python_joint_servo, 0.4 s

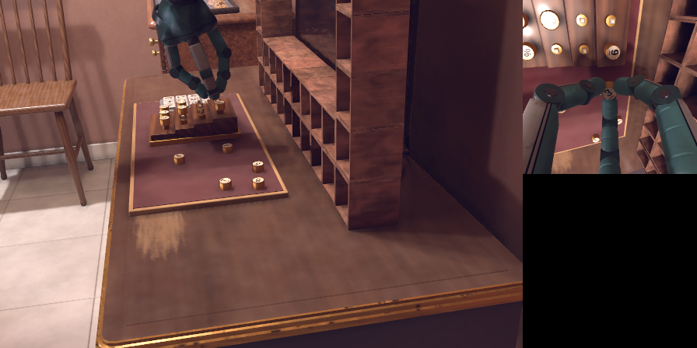R joints 53 13 82 20 -114 30, 338 -280 864, 18 -21 -96, 14 -96 24, 12, tips 0 -14 152, 12 7 152, -13 8 152. Torso joints 804. Base. Camera -482 -825 1143, 80 45 -41, 47 -88 -5
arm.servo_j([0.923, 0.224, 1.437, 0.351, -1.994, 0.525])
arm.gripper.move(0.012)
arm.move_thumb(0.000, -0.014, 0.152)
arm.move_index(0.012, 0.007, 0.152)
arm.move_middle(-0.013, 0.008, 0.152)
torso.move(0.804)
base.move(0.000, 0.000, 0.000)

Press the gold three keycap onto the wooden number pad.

arm.servo_j([0.973, 0.203, 1.415, 0.684, -1.755, 1.370])
arm.gripper.move(0.000)
arm.move_thumb(0.000, -0.003, 0.146)
arm.move_index(-0.002, -0.001, 0.144)
arm.move_middle(0.002, -0.003, 0.143)
